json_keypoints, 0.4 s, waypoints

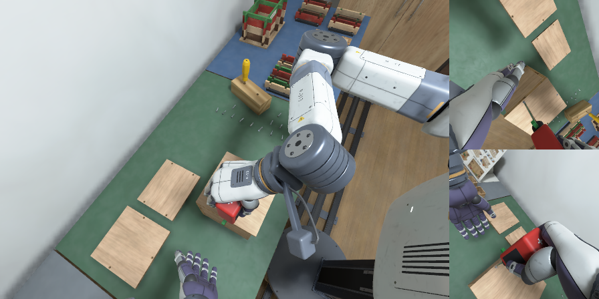R 429 83 330, 1 5 -100, 92 40 2, 32, tips 30 24 123, 18 74 125, 3 68 124, -13 66 122, -27 68 110. L 444 159 268, 15 -95 -26, -28 -29 91, 31, tips 56 -103 74, 27 -145 95, 4 -154 102, -18 -145 97, -40 -123 85. Base. Camera 376 175 773, 26 -40 -88, -87 -49 -3
{"right": {"points": [428.3, 77.2, 449.4, 405.2, 72.5, 328.9, 453.0, 93.1, 330.2], "thumb": [30.0, 23.9, 123.3], "index": [17.8, 74.4, 125.3], "middle": [3.4, 67.5, 123.7], "ring": [-12.5, 65.9, 121.7], "little": [-27.1, 67.8, 109.6]}, "left": {"points": [426.1, 273.8, 299.9, 436.6, 151.8, 291.8, 450.9, 166.8, 245.2], "thumb": [55.8, -103.4, 74.3], "index": [26.6, -145.2, 95.1], "middle": [4.3, -153.5, 101.9], "ring": [-17.6, -145.1, 97.4], "little": [-40.3, -122.9, 84.7]}, "base": [0.0, 0.0, 0.000]}

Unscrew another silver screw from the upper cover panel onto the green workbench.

{"right": {"points": [430.3, 78.4, 438.9, 413.0, 74.9, 318.7, 446.7, 89.8, 319.1], "thumb": [21.9, 61.4, 108.4], "index": [20.0, 48.9, 118.4], "middle": [4.2, 60.0, 121.5], "little": [-27.0, 67.8, 109.6]}, "left": {"points": [428.3, 274.3, 298.9, 438.8, 152.3, 290.7, 453.0, 167.2, 244.2], "thumb": [56.3, -103.5, 74.6], "index": [27.0, -144.8, 95.8], "middle": [4.0, -152.8, 102.6], "ring": [-17.6, -145.1, 97.5], "little": [-40.4, -123.5, 84.2]}, "base": [0.0, -0.1, 0.000]}
